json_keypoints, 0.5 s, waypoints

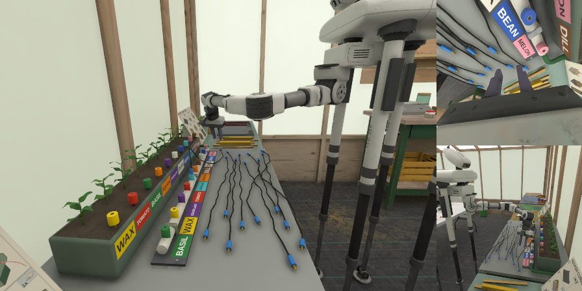R 736 -176 123, -15 -30 -94, 91 -41 -1, 30. Base. Camera 630 975 413, 9 -96 -28, -100 -8 -2
{"arm": {"points": [753.9, -139.7, 235.7, 713.4, -165.7, 122.9, 759.4, -186.4, 122.5]}, "base": [0.0, 0.0, 0.000]}

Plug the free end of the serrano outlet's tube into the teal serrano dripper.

{"arm": {"points": [733.9, -193.0, 185.6, 705.9, -260.1, 86.9, 756.3, -262.1, 86.9]}}
